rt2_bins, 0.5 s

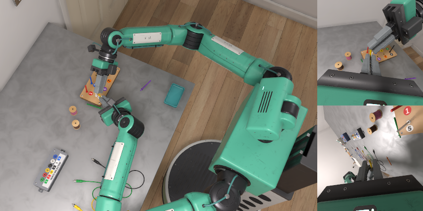R 661 98 168, -18 79 -59, -21 -61 -76, 15. L 624 124 168, 80 -34 -49, -41 -91 -3, 4. Camera 264 551 1457, 12 -37 -92, -87 -49 8

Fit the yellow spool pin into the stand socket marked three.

0 127 135 123 128 128 128 228 128 128 128 128 128 128 255
